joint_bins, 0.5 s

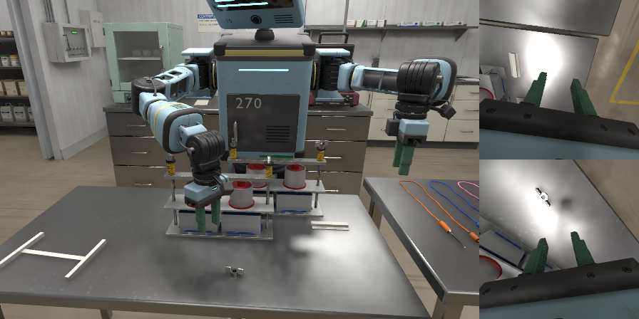R joints 94 19 -102 68 91 -76 -6, 548 -128 150, -1 0 -100, 83 -56 -1, 40. L joints 96 51 -77 88 87 -100 -60, 504 339 305, 0 0 -100, 99 -11 0, 42. Torso joints 508. Base. Camera 1237 9 587, -93 -8 -35, -8 100 0

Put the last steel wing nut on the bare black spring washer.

96 80 128 58 119 145 43 92 128 128 128 128 128 128 128 96 128 128 128 128
